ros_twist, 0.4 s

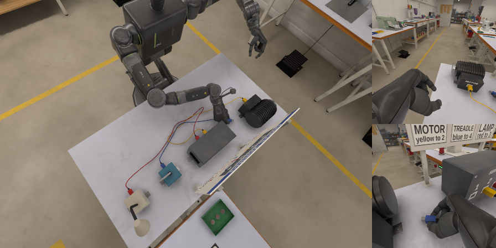R 666 49 15, 42 45 -79, 71 -70 -3, 3, tips 15 33 124, 16 58 125, 7 44 68, -10 40 60, -21 40 55. L 483 366 190, 33 -52 -79, -84 -54 0, 12, tips 15 -28 125, 15 -66 125, 6 -43 74, -10 -40 66, -21 -39 59. Base. Camera 752 -457 928, -23 29 -93, 64 77 9

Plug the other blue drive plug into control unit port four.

right_twist: {linear: {x: -0.014, y: -0.001, z: 0.040}, angular: {x: 0.00, y: 0.00, z: 0.00}}
right_gripper: {position: 0.000}
right_thumb: {thumb_x: 0.000, thumb_y: 0.003, thumb_z: -0.002}
right_index: {index_x: 0.000, index_y: 0.000, index_z: 0.000}
right_middle: {middle_x: 0.000, middle_y: 0.000, middle_z: -0.004}
right_ring: {ring_x: 0.000, ring_y: 0.001, ring_z: -0.003}
right_little: {little_x: 0.000, little_y: 0.002, little_z: -0.003}
left_twist: {linear: {x: 0.000, y: 0.000, z: 0.000}, angular: {x: 0.00, y: 0.00, z: 0.00}}
left_gripper: {position: 0.012}
left_thumb: {thumb_x: 0.000, thumb_y: 0.000, thumb_z: 0.000}
left_index: {index_x: 0.000, index_y: 0.000, index_z: 0.000}
left_middle: {middle_x: 0.000, middle_y: 0.000, middle_z: 0.000}
left_ring: {ring_x: 0.000, ring_y: 0.000, ring_z: 0.000}
left_little: {little_x: 0.000, little_y: 0.000, little_z: 0.000}
cmd_vel: {linear: {x: 0.000, y: 0.000}, angular: {z: 0.000}}
